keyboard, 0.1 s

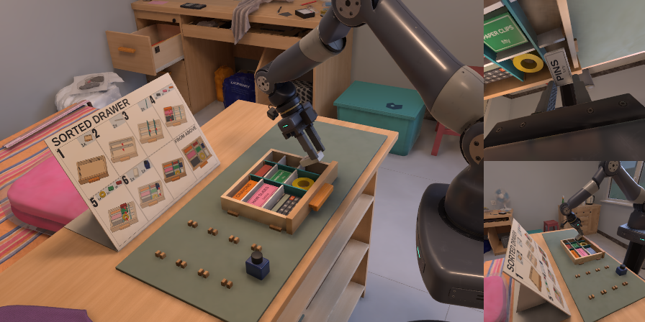R 151 644 1048, 47 83 -30, 54 0 84, 31. Base. Camera 741, -4 53 85, 100 7 0

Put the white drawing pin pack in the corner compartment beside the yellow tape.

> f8 x5
